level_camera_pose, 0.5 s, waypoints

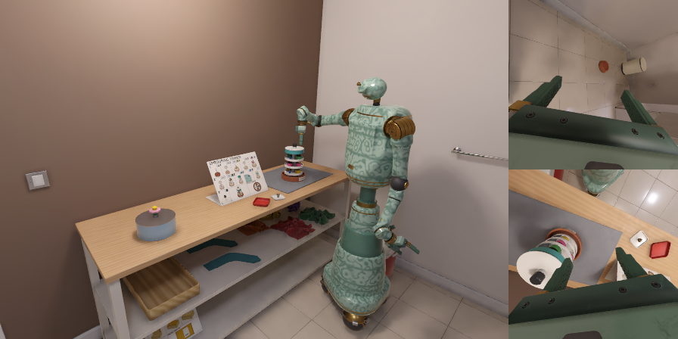R 338 411 1936, 0 100 1, -22 1 -97, 80. L 884 933 1356, 79 60 -10, 34 -57 -75, 110. Base. Camera 1621, 0 30 95, 100 0 0
R585603734500600501478501403080 L721733589579560490534443425110 B500500500

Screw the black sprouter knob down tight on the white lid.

done
